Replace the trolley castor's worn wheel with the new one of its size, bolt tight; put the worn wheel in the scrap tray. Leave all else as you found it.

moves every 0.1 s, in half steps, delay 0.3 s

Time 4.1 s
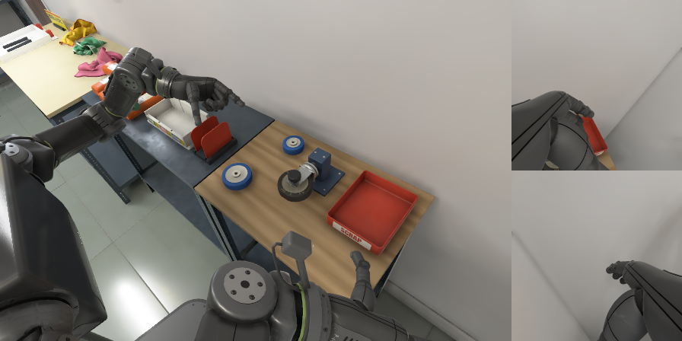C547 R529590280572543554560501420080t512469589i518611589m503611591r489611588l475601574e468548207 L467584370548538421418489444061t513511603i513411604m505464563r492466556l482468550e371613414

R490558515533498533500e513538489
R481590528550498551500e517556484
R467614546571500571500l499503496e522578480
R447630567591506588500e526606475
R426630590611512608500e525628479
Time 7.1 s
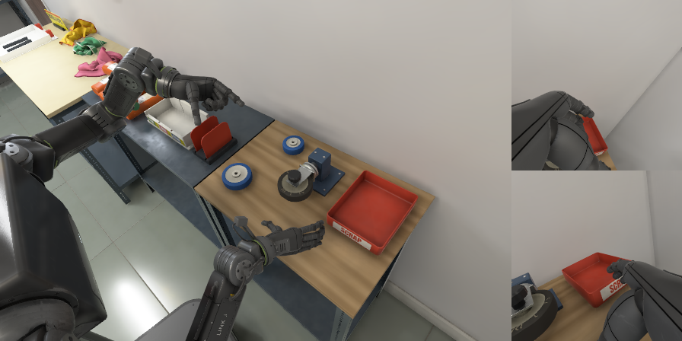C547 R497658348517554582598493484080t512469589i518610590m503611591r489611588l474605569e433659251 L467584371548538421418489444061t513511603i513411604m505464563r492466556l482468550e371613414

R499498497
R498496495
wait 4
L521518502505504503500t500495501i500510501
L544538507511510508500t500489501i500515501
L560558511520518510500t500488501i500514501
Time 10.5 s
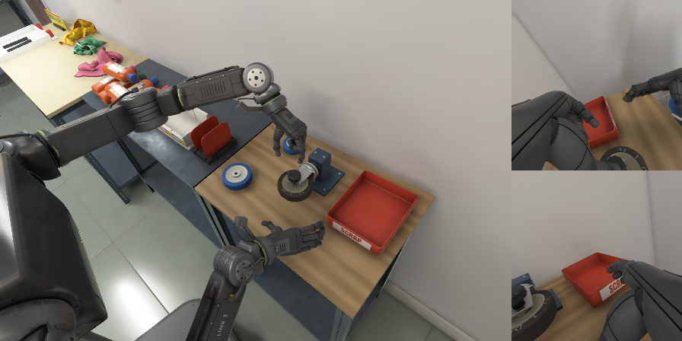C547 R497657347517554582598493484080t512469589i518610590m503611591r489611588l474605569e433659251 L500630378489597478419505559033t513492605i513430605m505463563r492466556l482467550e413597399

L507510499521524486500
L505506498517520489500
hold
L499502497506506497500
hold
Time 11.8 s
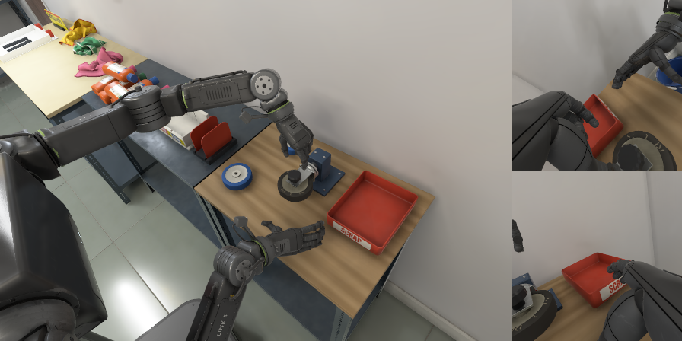C547 R497657347517554582598493484080t512469589i518610590m503611591r489611588l474605569e433659251 L503635379500600500437500578033t513492605i513430605m505463563r492466556l482467550e417594396

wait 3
L493524501t500496500i500504500
L491548504t501487499i501512499m500500498r500500498l500500498
L488568505501500498500t500495500i500505500m500500499r500500499l500500499
L490570506t500502500i500497500m501500500r500500501
L492564503t499506500m500500501r500500501l501500501
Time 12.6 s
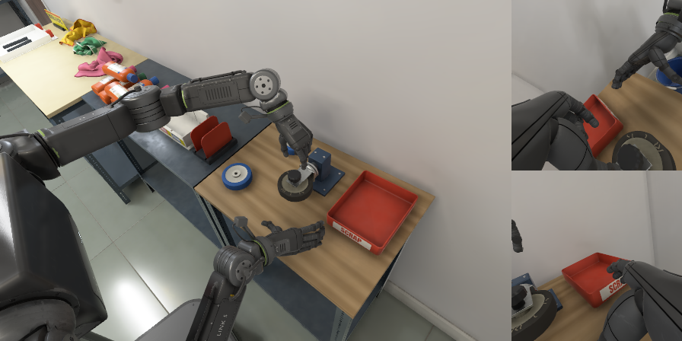C547 R497657347517554582598493484080t512469589i518610590m503611591r489611588l474605569e433659251 L502636379500600500437500578030t513490605i513432605m505463563r492466556l482467550e416596396

L496552500
L496532498
hold
L498504499
hold
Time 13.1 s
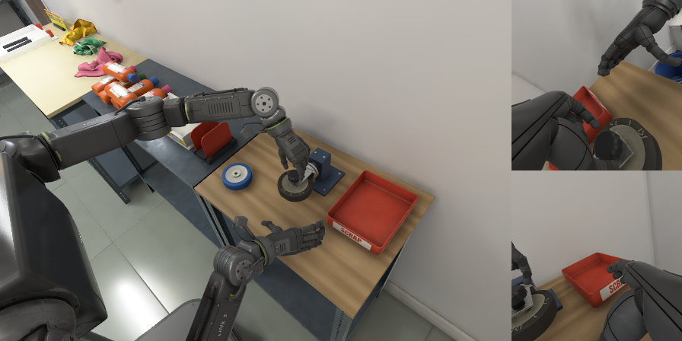C547 R497657347517554582598493484080t512469589i518610590m503611591r489611588l474605569e433659251 L501649380500600500437500578030t513490604i513432605m505463562r492466556l482467550e415602395

hold
hold
Lt500494500i500505500
hold
Li500505500
Lt500496500i500504500
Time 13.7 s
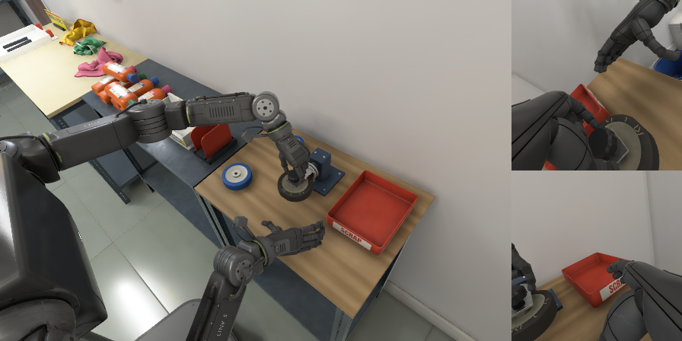C547 R497657347517554582598493484080t512469589i518610590m503611591r489611588l474605569e433659251 L501651380500600500437500578030t513490604i513432605m505463562r492466556l482467550e415603395

Lt500496500i500504500
Li500499500
Lt500494499i500507499
Lt502477493i503524493m500500498r500500498l500500498
Lt504463484i506538483m500500497
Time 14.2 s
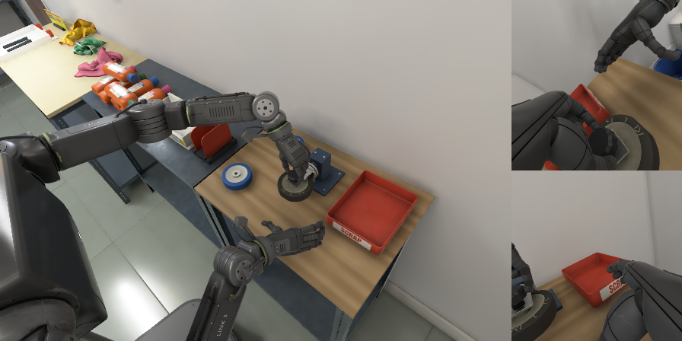C547 R497657347517554582598493484080t512469589i518610590m503611591r489611588l474605569e433659251 L501651380500600500437500578020t513482604i513437605m505463562r492466556l482467550e415603395

Lt505460481i507541479r500500497l500500498
Lt505459480i507541478m500500497l501500498
Lt505459479r500500498
Lm500500497r500500498l501500498
Lr500500498l500500498
L498498499500490500500m500500497r500500498l500500498
L498498499500474500500
L498498499500456500500m500500498r500499498l500499498e472496528
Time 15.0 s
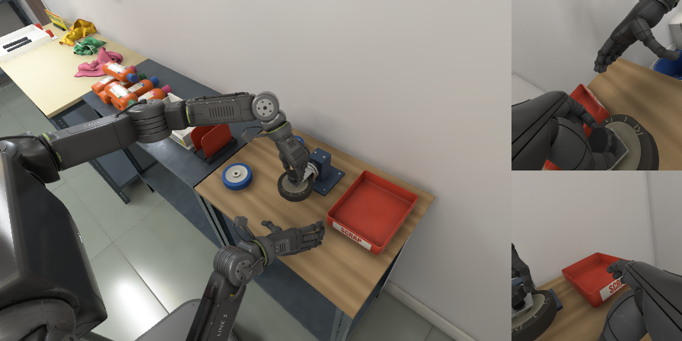C547 R497657347517554582598493484080t512469589i518610590m503611591r489611588l474605569e433659251 L501651380500600500437500578016t512480604i513439605m505463557r492466551l483467546e415603395

L498498499500440500500
L498498499500420500500t509460479m500499499
L500498500501396498500
L499498502499378497500t514460479m500499499r500499499l500499499
L501498503499366497500
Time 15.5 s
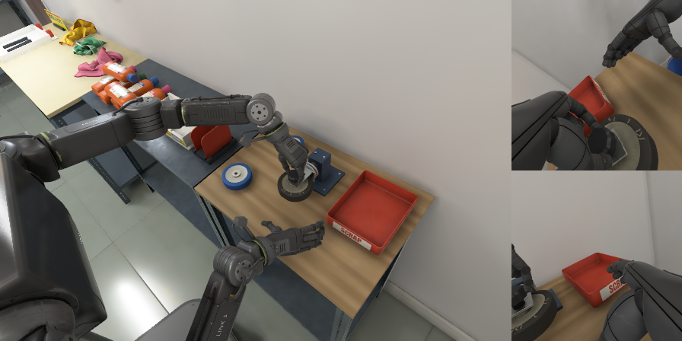C547 R497657347517554582598493484080t512469589i518610590m503611591r489611588l474605569e433659251 L501651380499600501420499560016t507479603i514439605m505463554r492466549l482466543e410602400

L500498504500362496500
L498496504500360496500t514461480i505542478r499499499e539500468
L499498502502360496500e561478453
L498498499501360498500e581448436
L500496500503382499500e577436434
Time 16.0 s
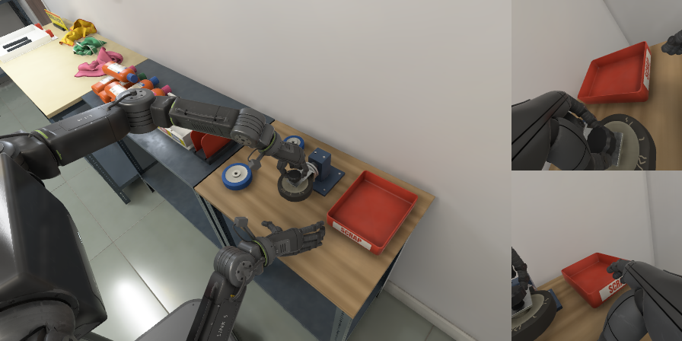C547 R498657347517554582598493484080t512469589i518610590m503611591r489611588l474605569e433659251 L501651380499600500402499480016t512479604i513437605m505462553r492465547l482465542e409600401

L499496502504424497500t502462480
hold
hold
hold
hold
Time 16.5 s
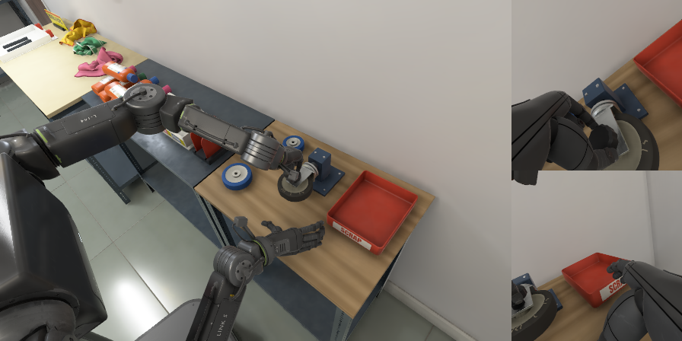C547 R497657347517554582598493484080t512469589i518610590m503611591r489611588l474605569e433659251 L501651379501600500446500416016t517479604i512438605m505462553r491464547l482465542e420592392

L497498501500500500500
Lt500462480
hold
hold
L497498501
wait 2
Lt499462480i508544477
Lt500463482i508542479
Lt499481494i503523494
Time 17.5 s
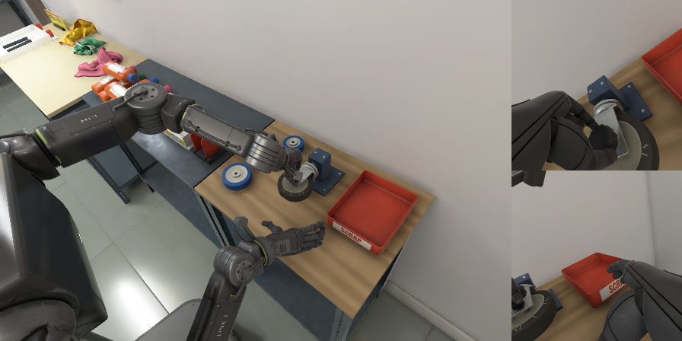C547 R497657347517554582598493484080t512469589i518610590m503611591r489611588l474605569e433659251 L501651379501600500448500415016t517478604i512437605m505462553r491464547l482465542e421592392

L497498501t501500500i499500500
Lt501500500i499499500
Lt501501500i500498500
Li500498500
Lt500502500i500497500
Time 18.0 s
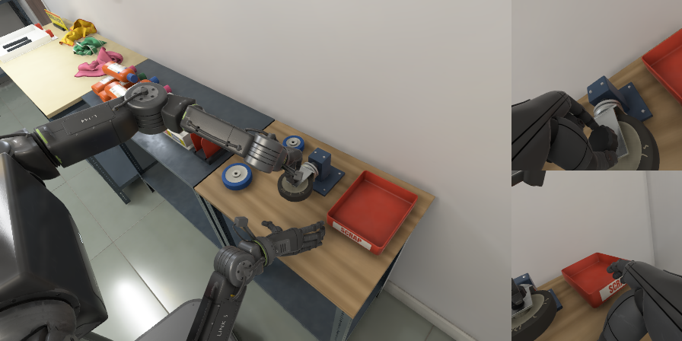C547 R498657347517554582598493484080t512469589i518610590m503611591r489611588l474605569e433659251 L501651379501600500448500415020t516481604i511436605m505462553r491464547l482465542e421591392

Lt499512499i501492500m500501504r500502502l500500502
Lt497512499i501494500m500502506r500502505l500501502
Lt497507500i501497500m500501506r500502505l501502505
Li501502500m500500505r500500503l500501503
L495498493t499499501m500500504r500500502
L489498487i500502500r500500502l500500501e503486499
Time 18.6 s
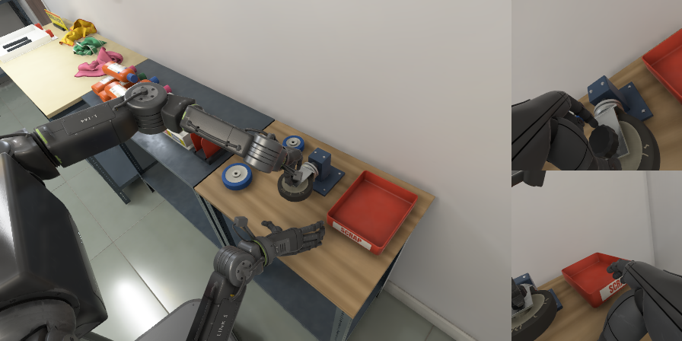C547 R497657347517554582598493484080t512469589i518610590m503611591r489611588l474605569e433659251 L501651380501600500448500415032t515490604i512429605m505463556r491466549l482465544e421591392

L475498487502506501500m500500501e494476511
L461498493502516501500r500500502l500500501e475468530
L449498494499526502500l500500501e464476542
L447498486499530502500l501500501e463484541
L456498472499532502500i500507501l501500501e471492530
